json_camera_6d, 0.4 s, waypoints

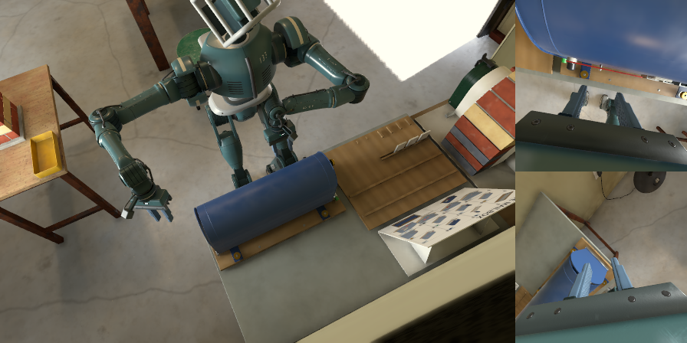R -306 150 1042, 20 68 70, -96 0 28, 36. L 101 -83 1252, 19 63 75, -91 40 -10, 51. Base. Camera 2023, -9 -48 -87
{"right": {"position": [-0.306, 0.150, 1.042], "rotation": [-0.191, 0.732, -0.654, -0.961, -0.003, 0.277], "gripper": 0.036}, "left": {"position": [0.101, -0.083, 1.252], "rotation": [0.370, 0.665, -0.648, -0.909, 0.405, -0.104], "gripper": 0.051}, "base": [0.000, 0.000, 0.000]}

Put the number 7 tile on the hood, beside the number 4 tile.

{"right": {"position": [-0.306, 0.150, 1.042], "rotation": [-0.191, 0.731, -0.655, -0.961, -0.003, 0.276], "gripper": 0.036}, "left": {"position": [0.246, -0.135, 1.274], "rotation": [0.369, 0.724, -0.582, -0.909, 0.411, -0.066], "gripper": 0.051}, "base": [0.000, 0.000, 0.000]}
